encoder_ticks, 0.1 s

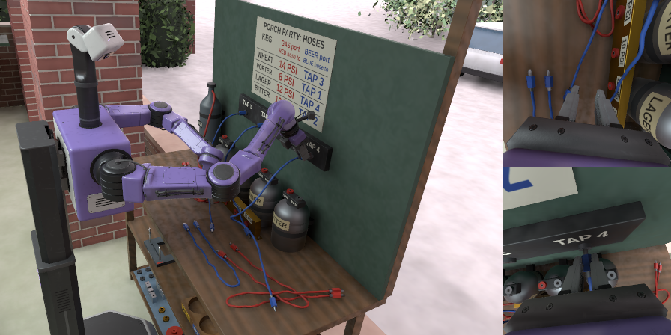R joints 90 34 114 68 32 100 0, 721 -240 359, 57 0 -82, -1 -100 0, 18. L joints 88 7 80 88 43 104 132, 484 -37 115, 21 15 -97, 97 -15 19, 31. Torso joints 758. Base. Camera -166 -1292 984, 48 75 -45, 86 -50 8
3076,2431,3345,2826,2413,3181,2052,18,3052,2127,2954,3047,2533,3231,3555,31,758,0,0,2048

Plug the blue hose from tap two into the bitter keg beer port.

3091,2372,3341,2712,2421,3155,2013,0,3074,2193,2973,3029,2524,3148,3460,31,758,0,0,2048
